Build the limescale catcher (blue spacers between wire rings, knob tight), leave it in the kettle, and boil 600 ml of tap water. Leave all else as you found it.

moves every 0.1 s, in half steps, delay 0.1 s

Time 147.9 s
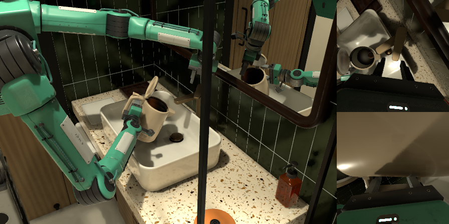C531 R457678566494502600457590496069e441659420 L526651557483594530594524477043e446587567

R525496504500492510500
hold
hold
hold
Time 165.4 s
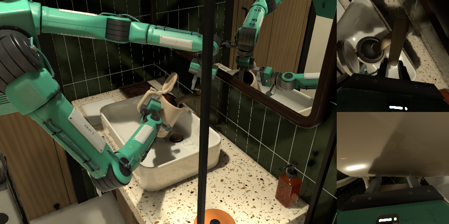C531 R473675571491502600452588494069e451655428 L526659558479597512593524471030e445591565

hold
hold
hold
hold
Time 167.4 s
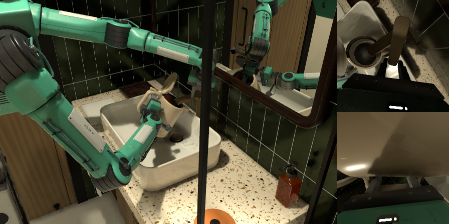C531 R473675571491502600452588493069e451655428 L525668557484594531594523477030e445595562

hold
hold
hold
hold
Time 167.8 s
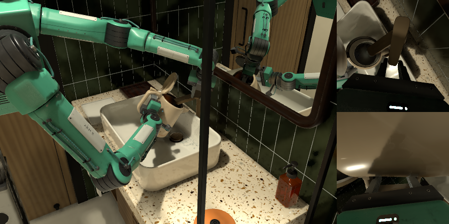C531 R473675571491502600452587493069e451655428 L525668557484594531594523477030e445595562

hold
hold
L494494501495500503500
L494484501489500504500
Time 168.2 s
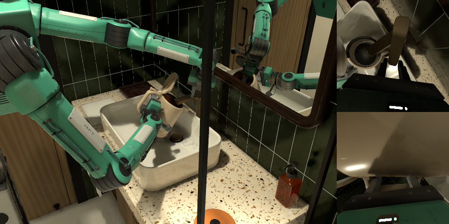C531 R473675571491502600452587493069e451655428 L525668557484594530594524477030e445595562

L495474503486500504500
L495468506486500504500
R496492499 L495466506486500504500
L495468509487500503500
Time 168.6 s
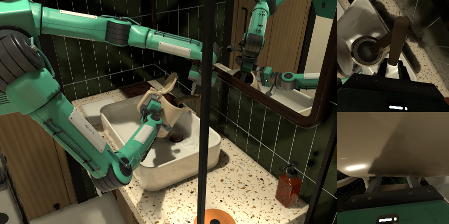C531 R473675571491502600452587494069e451655428 L525663557480596519593524473030e445592565

L495470509487498503500
L495476509493498502500
L495494503503498500500
L493512499513498497500
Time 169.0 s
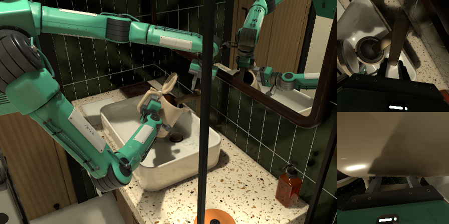C531 R473675571491502600452587493069e451655428 L526660558479597514593524472030e445591566

L493522497517498495500
L493526497517498495500
L493526497515500497500
L494524498513500497500
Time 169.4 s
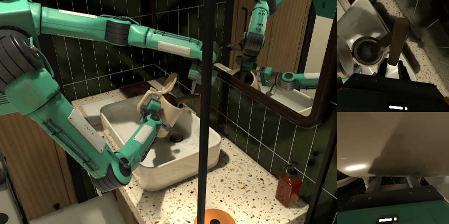C531 R473675571491502600452587493069e451655428 L525665557483595525594524476030e445594564

L493520499511500499500
L493516499510500498500
L493508499
hold
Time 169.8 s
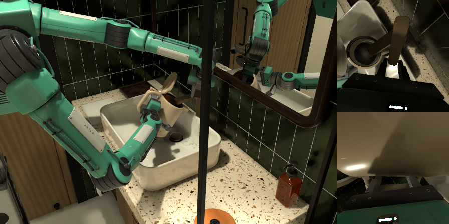C531 R473675571491502600452587494069e451655428 L525668557484594531594524477030e445595562

L493504499500500500500
hold
hold
hold
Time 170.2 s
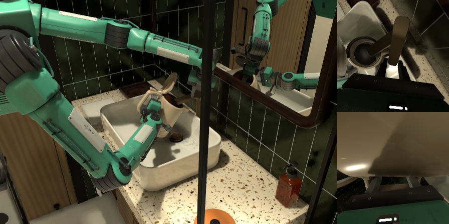C531 R473675571491502600452587493069e451655428 L525668557484594531594524477030e445595562

hold
hold
hold
hold
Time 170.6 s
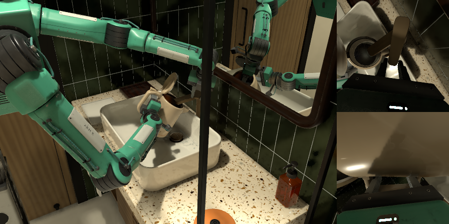C531 R473675571491502600452587494069e451655428 L525668557484594531594524477030e445595562

hold
hold
L496496499500500500500
hold
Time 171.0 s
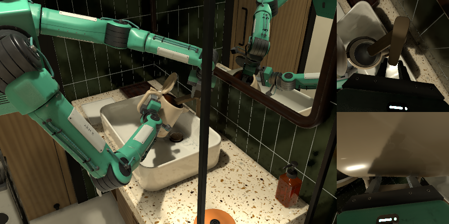C531 R473675571491502600452587493069e451655428 L525668557484594531594524477030e445595562

hold
hold
hold
hold
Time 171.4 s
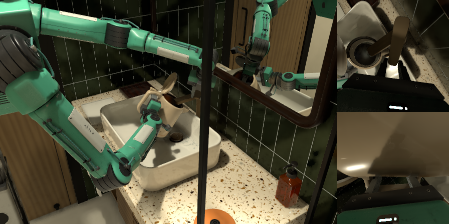C531 R473675571491502600452587493069e451655428 L525668557484594531594524477030e445595562

hold
hold
hold
L494496498500500500514
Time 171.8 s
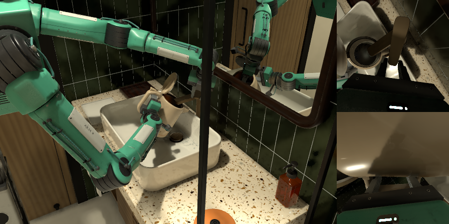C531 R473675571491502600452587493069e451655428 L525668557484594531594524477030e445595562

hold
hold
hold
R490492497 L495488496
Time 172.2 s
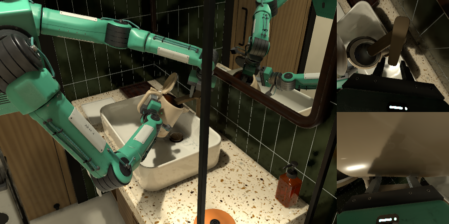C531 R473675571491502600452587493069e451655428 L525668557484594531594524477044e445595562

R473494491 L497466487
R457494486 L494442479497502500492
R449494484502502494500 L473426476493508499500
R446494485502502491500 L451420481490514497488
